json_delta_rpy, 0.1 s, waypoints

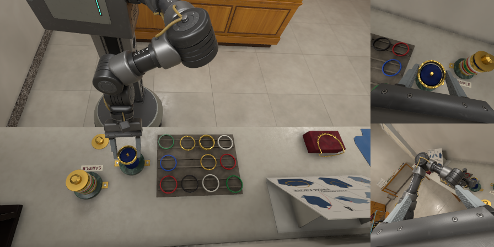R 329 64 515, 22 88 -42, 83 -39 -39, 110. L 595 229 116, 66 10 -74, 15 -99 0, 65. Base. Camera 790 378 765, -45 6 -89, -5 99 9

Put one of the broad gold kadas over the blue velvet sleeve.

{"right": {"position": {"x": -0.1, "y": 0.1, "z": 0.1}}, "left": {"position": {"x": 0.0, "y": -0.1, "z": -41.6}, "rotation": {"roll": 0.0, "pitch": -0.1, "yaw": 0.0}, "grip": 0.57}, "base": {"forward": 0.2, "left": 0.0, "turn_left": 0.0}}
